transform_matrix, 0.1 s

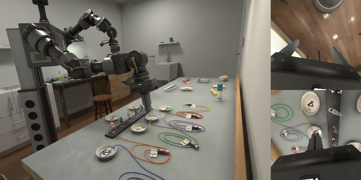R 604 -678 873, 12 -18 -98, -73 65 -21, 2. L 519 -95 1051, 0 0 -100, 0 100 0, 110. Camera 451 -1241 1097, 18 96 -24, 98 -20 -6
right matrix: -0.675 -0.728 0.123 0.604 -0.737 0.652 -0.179 -0.678 0.050 -0.211 -0.976 0.873; gripper: 0.002
left matrix: -1.000 0.000 0.000 0.519 0.000 1.000 0.001 -0.095 0.000 0.001 -1.000 1.051; gripper: 0.110

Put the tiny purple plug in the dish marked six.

right matrix: -0.777 -0.610 0.156 0.608 -0.629 0.761 -0.160 -0.680 -0.021 -0.223 -0.975 0.864; gripper: 0.000
